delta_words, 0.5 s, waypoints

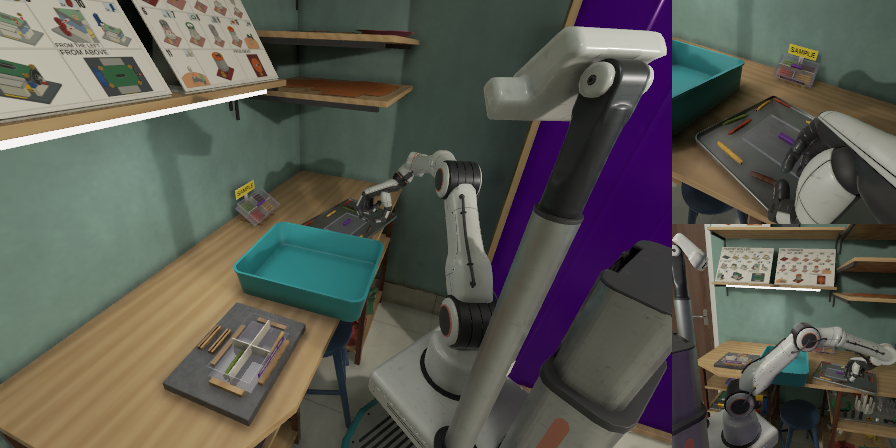R 165 623 1121, -13 92 -36, -95 0 32, 3, tips 25 49 155, 26 84 157, 9 62 105, -14 57 94, -30 55 84. Base. Camera 652, 2 49 87, 100 -4 0

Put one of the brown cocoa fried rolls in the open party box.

R left 1 down 3 near 2 close 1t500500500i500500500m500500500r500499499l500500500 B500500500
